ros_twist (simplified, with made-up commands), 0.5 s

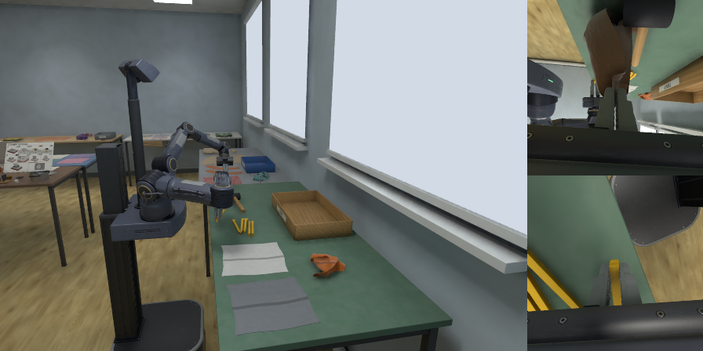R 343 -43 55, -12 4 -99, -95 30 13, 11. L 417 438 185, 1 -80 -60, 100 2 -1, 2. Base. Camera 312 -1622 688, 17 95 -25, 99 -17 0

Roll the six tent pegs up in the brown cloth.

right_twist: {linear: {x: 0.031, y: -0.075, z: 0.000}, angular: {x: 0.05, y: 0.26, z: 0.23}}
right_gripper: {position: 0.000}
left_twist: {linear: {x: 0.021, y: -0.089, z: 0.115}, angular: {x: -0.13, y: -0.01, z: -0.01}}
left_gripper: {position: 0.000}
cmd_vel: {linear: {x: 0.000, y: 0.000}, angular: {z: 0.000}}
